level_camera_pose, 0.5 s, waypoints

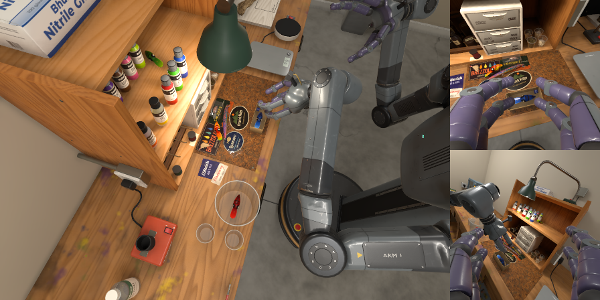R 399 474 622, -93 7 -37, -36 -42 83, 151, tips 22 -87 176, 22 87 176, -22 87 176, -22 -87 176. L 180 673 489, -57 74 36, 52 0 85, 39, tips 22 29 176, 22 -29 176, -22 -29 176, -22 29 176. Camera 811, 3 92 40, 100 -3 0
R600619405407507463464458583151t500500500i500500500m500500500r500500500 L545668372443574536552500585039t500500500i500500500m500500500r500500500

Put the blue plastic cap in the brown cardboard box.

L546666371443574535552500585070t500516500i500485500m500484500r500516500
